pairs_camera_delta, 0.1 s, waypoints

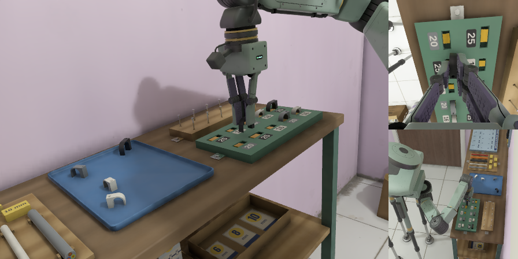R 108 -29 648, 11 93 34, -63 -19 75, 11. Base. Camera 268, -13 -93 -33

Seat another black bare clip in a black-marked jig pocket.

position x=+20 y=+3 z=+8 rotation rx=-0.8 ry=-3.7 rz=-1.8 grip=-5 | base forward=+0 left=+0 turn_left=+0.0
